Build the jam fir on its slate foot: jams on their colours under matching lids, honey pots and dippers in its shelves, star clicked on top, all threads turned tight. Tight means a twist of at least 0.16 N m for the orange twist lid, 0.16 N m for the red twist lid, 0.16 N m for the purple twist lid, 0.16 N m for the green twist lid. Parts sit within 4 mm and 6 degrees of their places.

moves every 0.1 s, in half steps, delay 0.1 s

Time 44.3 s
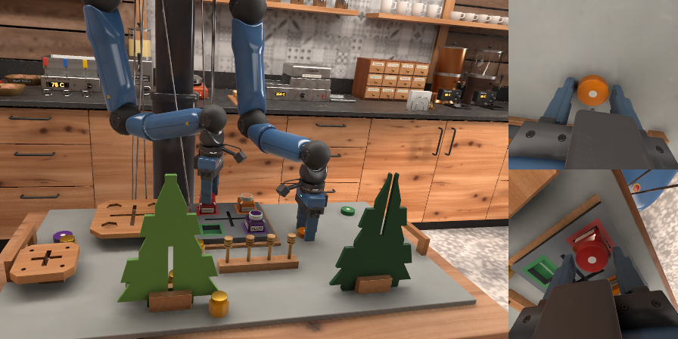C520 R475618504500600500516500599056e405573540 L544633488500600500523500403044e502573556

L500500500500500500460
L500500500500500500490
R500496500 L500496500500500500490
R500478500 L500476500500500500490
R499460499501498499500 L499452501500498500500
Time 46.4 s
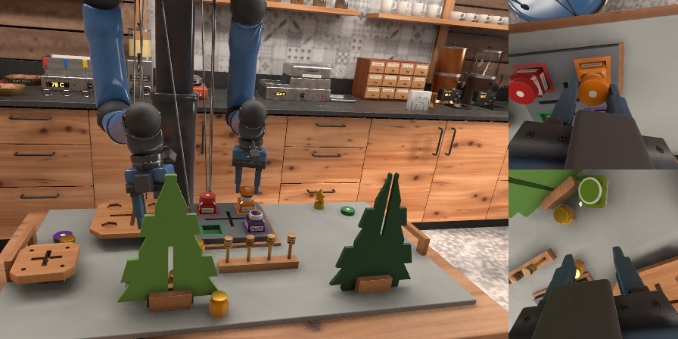C520 R452607432515597482401514496056e407564510 L502614511500600500600500495043e489575587

R482494431485444519500
R490494455490462513500
R497496477495480509500
R500498494497494503500
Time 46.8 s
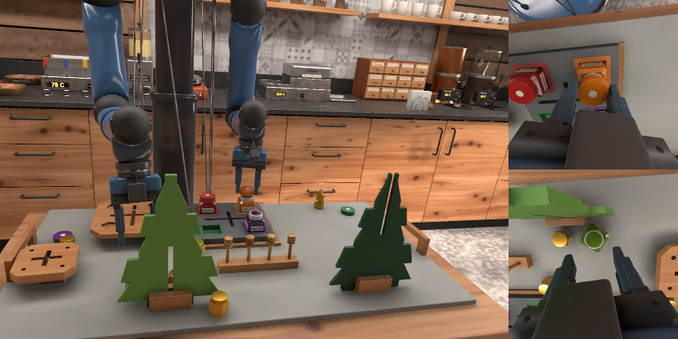C520 R449606419510597478409500459056e409560503 L502614511500600500600500495043e489575587

R501500501
hold
hold
L500498500
L500504500
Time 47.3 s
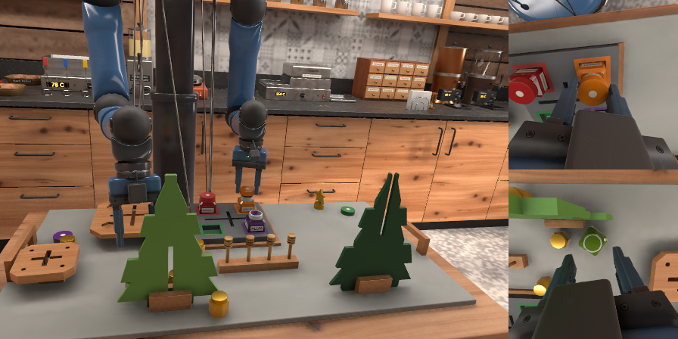C520 R449606419510597478409500458056e409560503 L502614511500600500600500495043e489575587

L500512500
L500516500
L500514500
L500510500500514500500
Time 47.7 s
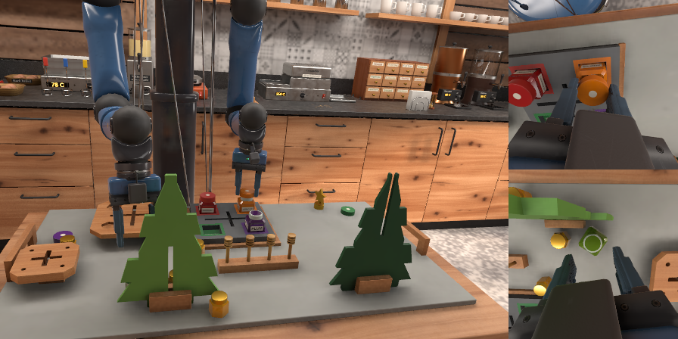C520 R449606419510597477409500458056e409560503 L502617511500600500600500495043e489575588

L500504500500538500500
L500502500500564500500
L500502500500588500500
L500502500500604500500
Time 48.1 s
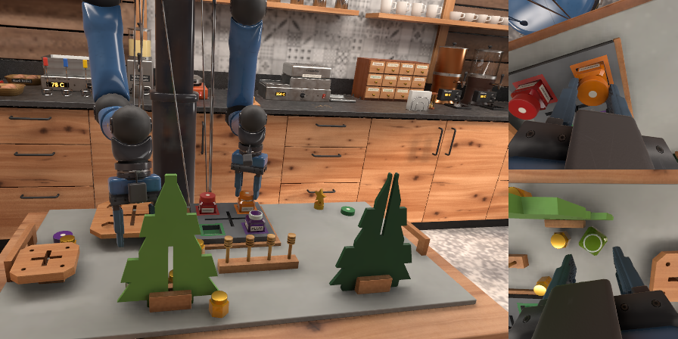C520 R449606419510597477409500458056e409560503 L502617511500600500592500460043e489575588

L500502500500608500500
L500502500500610500500
L499502499500610500500
L499502499500608500500
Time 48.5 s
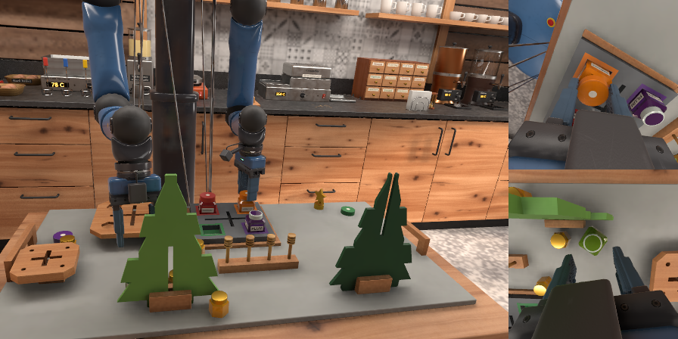C520 R449606419510597478409500458056e409560503 L502618511500600500543500410043e489575588

L500502500500608500500
L500502500500610500500
L499502499500610500500
L499502499500610500500
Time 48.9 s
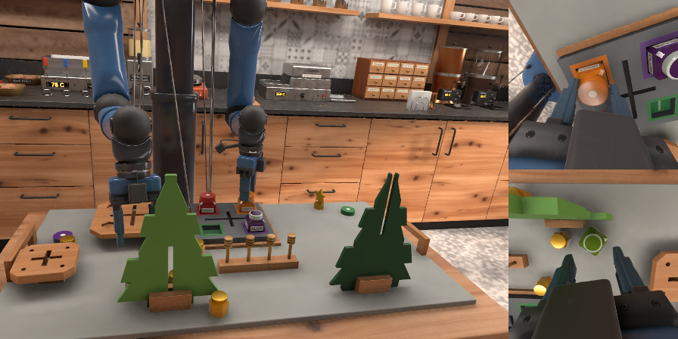C520 R449606419510597478409500458056e409560503 L502618511500600500463500407043e489575588

L499502499500608500500
L499502499500608500500
L499502499500610500500
L499502499500610500500
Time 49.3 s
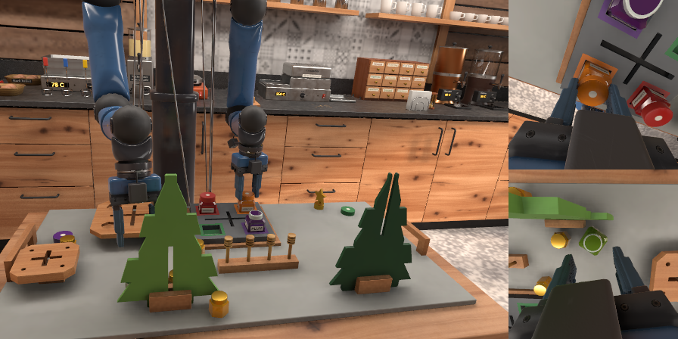C520 R449606419510597477409500458056e409560503 L502618510500600500404500473043e489575588

L500502500500608500500
L500502500500610500500
L499502499500610500500
L499502499500608500500
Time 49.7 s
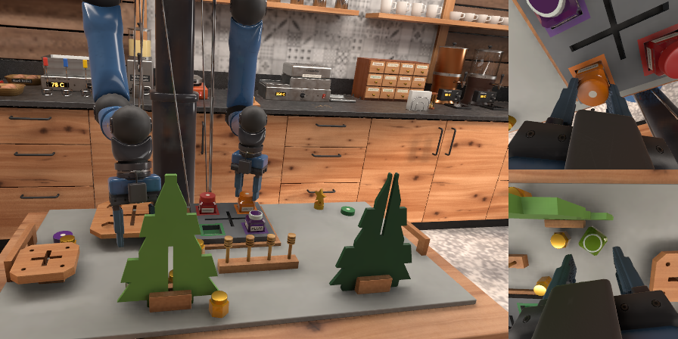C520 R449606419510597477409500458056e409560503 L502618510500600500410500544043e489575588

L500502500500608500500
L500502500500610500500
L500502500500610500500
L500502500500608500500
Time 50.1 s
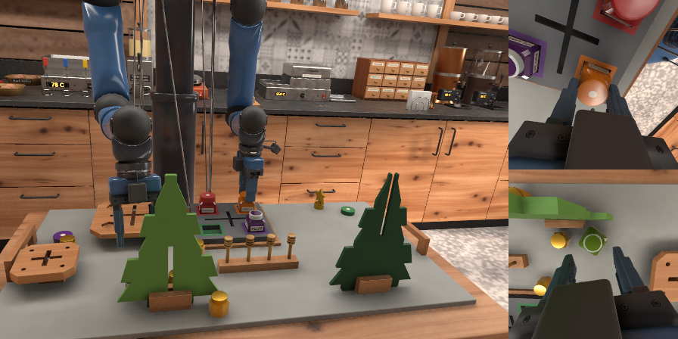C520 R449606419510597477409500458056e409560503 L502618511500600500481500598043e489575588

L500502500500608500500
L500502500500608500500
L500502500499608499500
L500502500499598499500
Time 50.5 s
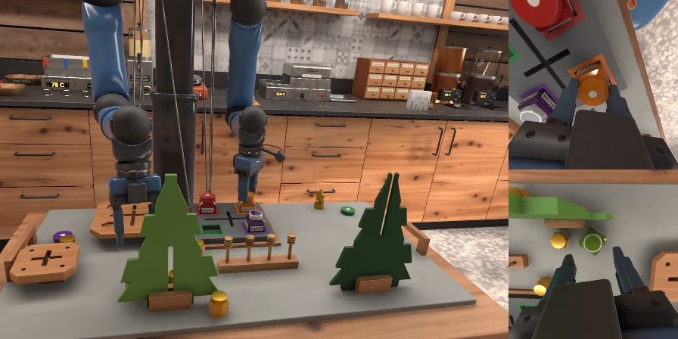C520 R449606419510597477409500458056e409560503 L502618511500600500559500581043e489575588

L500502500500578500500
L499502499500550500500
L499502499500522500500
hold
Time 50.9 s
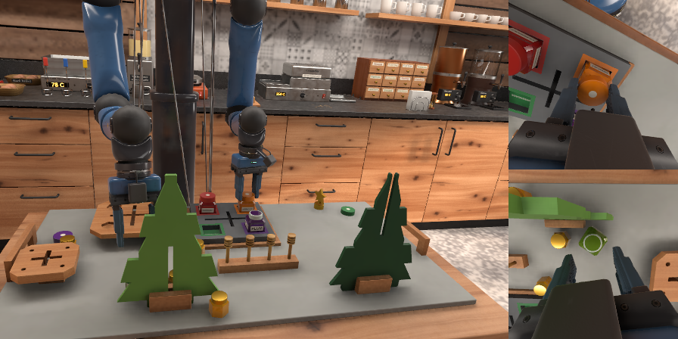C520 R449606419510597477409500458056e409560503 L502618511500600500590500544043e489575588

hold
L500500500500500500500
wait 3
L500500500500500500510
L499500499500500500508
hold
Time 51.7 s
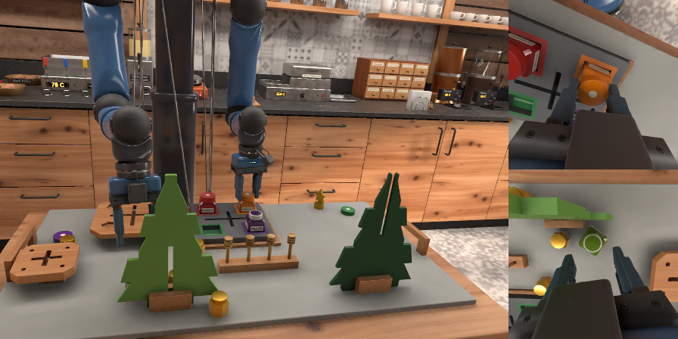C520 R449606419510597477409500458056e409560503 L502618511500600500591500541043e489575588

L500500500
L501500501500498500500
L499500501500484500500
L499500501500466500500
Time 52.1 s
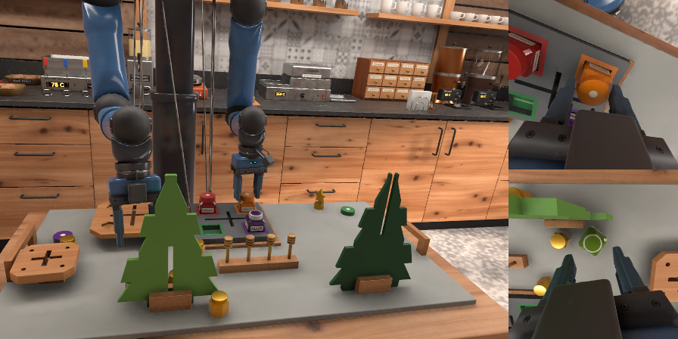C520 R449606419510597478409500458056e409560503 L502618511500600500590500543051e489575588

L499500501500446500500
L500500500500428500500
L500500500500422500500
L500500500500422500500
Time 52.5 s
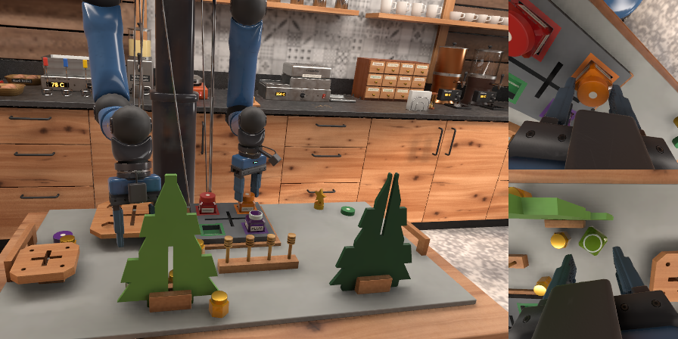C520 R449606419510597478409500458056e409560503 L501618511500600500568500573051e489575588

L500500500500432500500
L500500500500446500500
L500498500500468500500
hold
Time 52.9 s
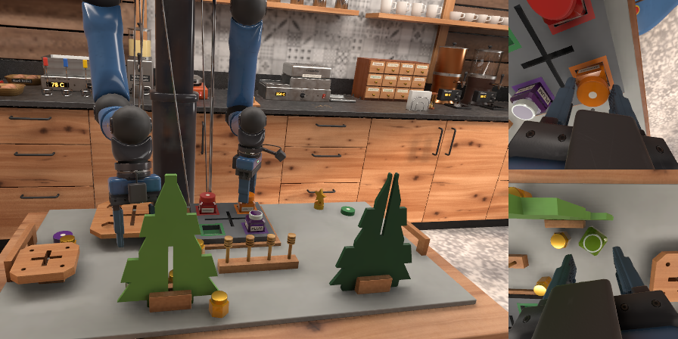C520 R449606419510597478409500458056e409560503 L502619511500600500521500598051e489575588

hold
L500500500500500500460
L500500500500500500460
L500500500500502500460
hold
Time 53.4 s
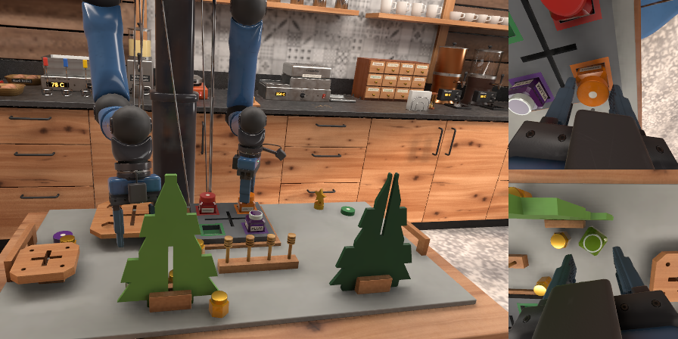C520 R449606419510597478409500458056e409560503 L502618511500600500519500598051e489575588

L499500501500500500460
L500500500500500500490
L500500500500500500490
L500500500500514500490
L500500500500532500500
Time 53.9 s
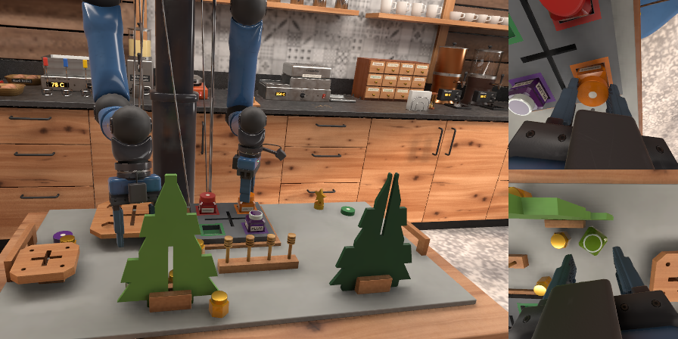C520 R449606419510597478409500458056e409560503 L502618511500600500519500598043e489575588

L500500500500552500500
L500500500500568500500
L500500500500576500500
L500500500500576500500
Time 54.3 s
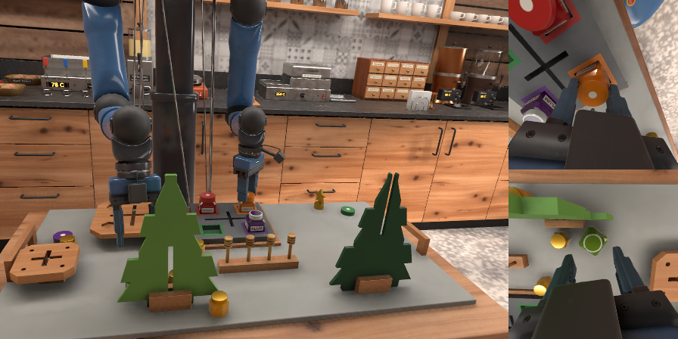C520 R449606419510597477409500458056e409560503 L502619511500600500559500581043e489575588

L500500500500566500500
L500500500500552500500
L500500500500532500500
hold
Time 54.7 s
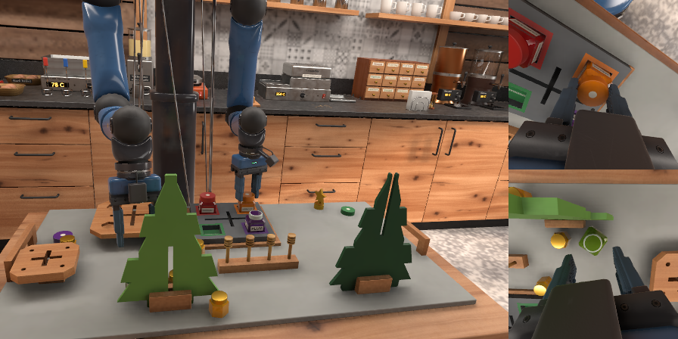C520 R449606419510597478409500458056e409560503 L502619511500600500587500550044e489575588

L499500501500506500500
hold
R500500500 L497500500500502500519
R501518496
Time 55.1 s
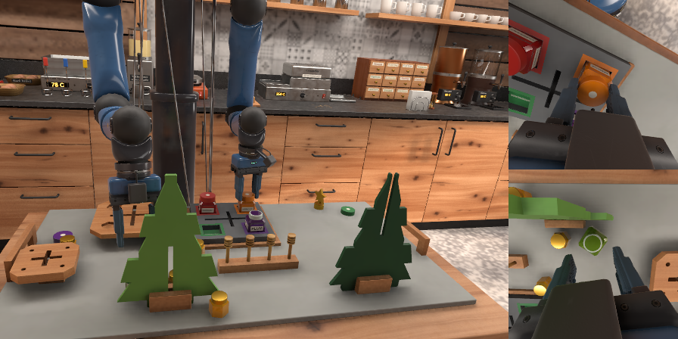C520 R449606419510597478409500458056e409560503 L502619511500600500588500547043e489575588

R503540491
R504550490 L500500500
R505550489
R507542490
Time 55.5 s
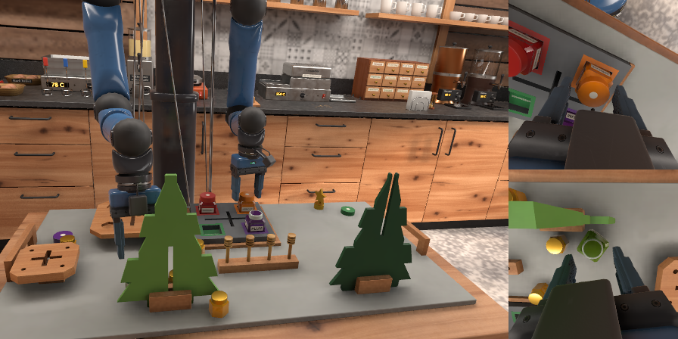C520 R450615417510597478409500458056e410559501 L501619511500600500588500547062e489575588

R505530494
R503516497 L500498500
hold
hold
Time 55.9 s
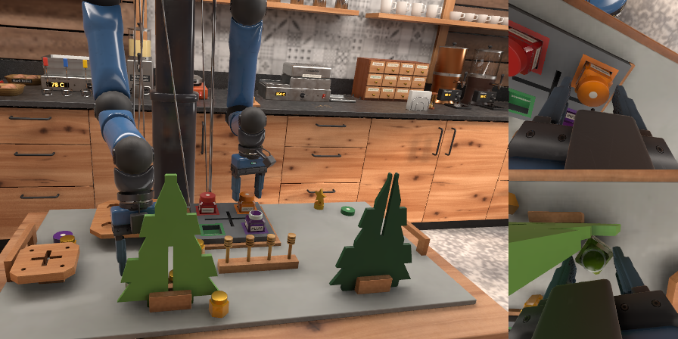C520 R451621415510597478409500458056e410558500 L502619511500600500589500547062e489575588

hold
hold
R500500500
R501500499
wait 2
